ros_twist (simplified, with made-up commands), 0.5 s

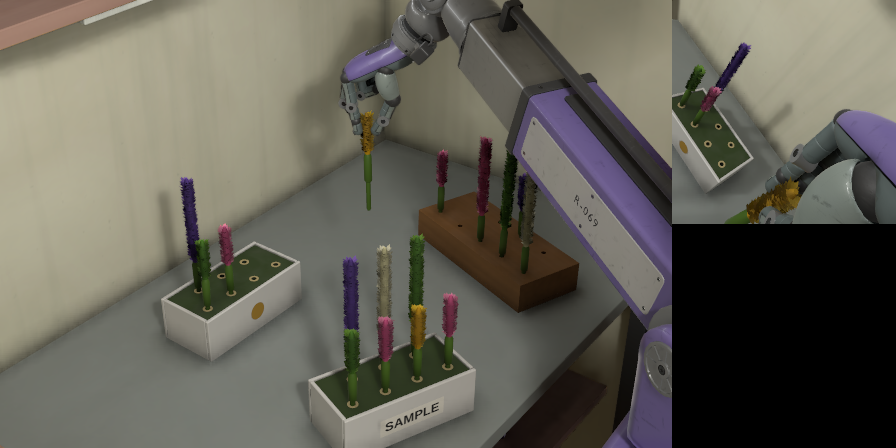R 654 -228 318, 0 -1 -100, 95 30 0, 9, tips 16 36 121, 23 61 122, 7 59 122, -8 29 64, -17 31 56. Camera -139 899 986, 52 -68 -52, -80 -59 -2

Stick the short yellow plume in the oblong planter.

twist: {linear: {x: 0.153, y: 0.137, z: -0.101}, angular: {x: -0.01, y: 0.02, z: 0.40}}
gripper: {position: 0.000}
thumb: {thumb_x: -0.002, thumb_y: -0.001, thumb_z: 0.001}
index: {index_x: 0.000, index_y: 0.000, index_z: 0.000}
middle: {middle_x: 0.000, middle_y: 0.000, middle_z: 0.000}
ring: {ring_x: 0.000, ring_y: 0.000, ring_z: 0.000}
little: {little_x: 0.000, little_y: 0.000, little_z: 0.000}
